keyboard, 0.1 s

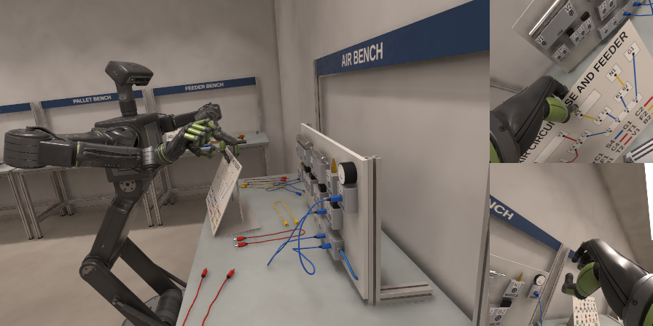R -88 136 767, 91 31 -26, 25 -94 -24, 14, tips 18 26 106, 17 68 108, 6 43 74, -10 40 66, -22 39 60. L -101 309 1258, -5 100 0, -99 -5 13, 0, tips 18 -44 123, 20 -57 124, 6 -52 125, -12 -49 121, -27 -53 108. Base. Camera 554, -3 25 97, 99 11 0

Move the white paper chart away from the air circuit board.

-
